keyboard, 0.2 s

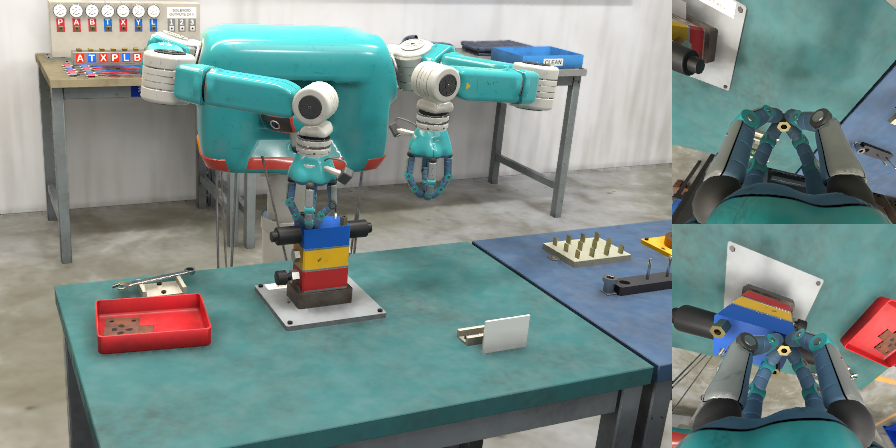R -20 529 1492, -1 100 0, -100 -1 6, 8, tips 0 -10 122, 11 0 122, 0 11 123, -11 0 122. L 201 500 1606, 2 100 2, -4 -2 100, 8, tips 0 11 122, 11 0 123, 0 -10 123, -11 0 123. Base. Camera 707, 2 34 94, 100 -5 0

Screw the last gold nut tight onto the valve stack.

R> f1 e26 x8 L> x8
